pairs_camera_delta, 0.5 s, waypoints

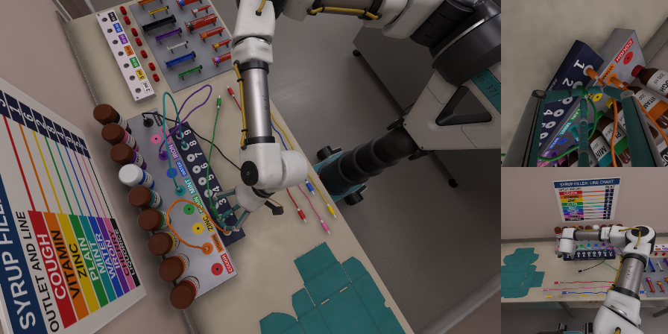R -87 149 689, -55 50 67, -64 27 -72, 16, tips 0 -12 198, 13 6 199, -15 7 199. Base. Camera 784, 7 -26 -96

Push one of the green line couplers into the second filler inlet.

position x=-2 y=+0 z=-5 rotation rx=-1.1 ry=+1.0 rz=+1.7 grip=-1 thumb thumb_x=+0 thumb_y=-6 thumb_z=+1 index index_x=-3 index_y=+0 index_z=+0 middle middle_x=+5 middle_y=+0 middle_z=+0 | base forward=+0 left=+0 turn_left=+0.0
